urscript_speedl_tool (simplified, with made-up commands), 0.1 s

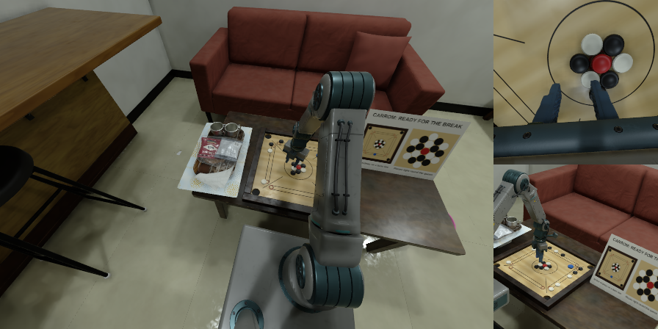R 233 729 529, 0 100 -1, 79 0 -62, 38. Base. Camera 1265, 0 82 58, 100 0 0

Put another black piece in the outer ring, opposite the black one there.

speedl(in_tool([0.167, -0.164, 0.001, 0.00, 0.00, 0.00]), a=5)
rq_move(167)
set_base([0.000, 0.000, 0.00])
